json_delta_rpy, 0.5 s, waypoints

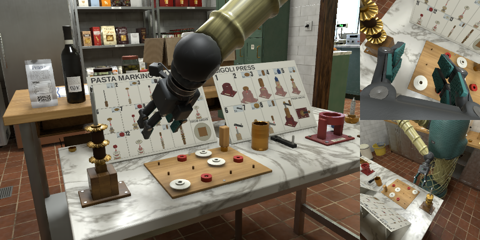R 634 301 174, 64 30 -70, 43 -90 0, 66. Camera -57 331 373, 96 -11 -27, -13 -99 -4

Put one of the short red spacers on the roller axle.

{"arm": {"position": {"x": 28.2, "y": -100.0, "z": -64.1}, "rotation": {"roll": -0.5, "pitch": -0.1, "yaw": 0.0}, "grip": 0.36}}
